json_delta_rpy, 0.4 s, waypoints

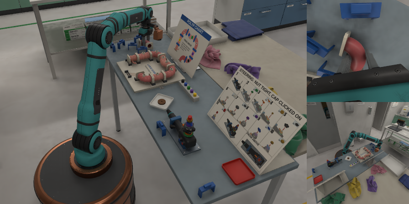R 791 311 881, 0 0 -100, 97 22 0, 40. Base. Camera -420 -1108 1848, 52 58 -63, 74 -67 0

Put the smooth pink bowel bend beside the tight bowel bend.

{"arm": {"position": {"x": -4.0, "y": -3.0, "z": 32.2}, "grip": 0.00}}
